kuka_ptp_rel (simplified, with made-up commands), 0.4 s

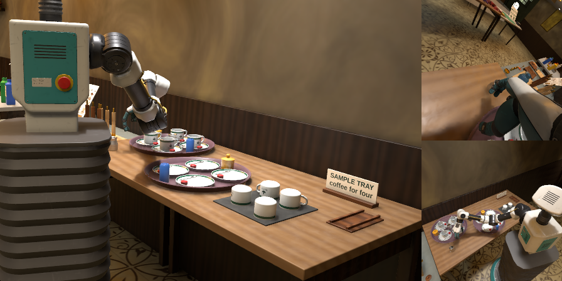R joints 33 26 85 56 -95 -50, 535 -314 917, 0 -1 -100, 56 83 0, 66, tips 15 6 124, 24 87 126, 7 87 125, -10 40 66, -21 40 59. Torso joints 369. Base. Camera -1437 -54 1320, 93 -29 -22, -28 -96 5

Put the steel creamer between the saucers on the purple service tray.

PTP_REL {A1 -0.15, A2 -0.12, A3 0.56, A4 -0.19, A5 -0.16, A6 0.32}
GRIP(66.4)
SET_base({forward 25.0, left -29.5, turn_left 9.80})
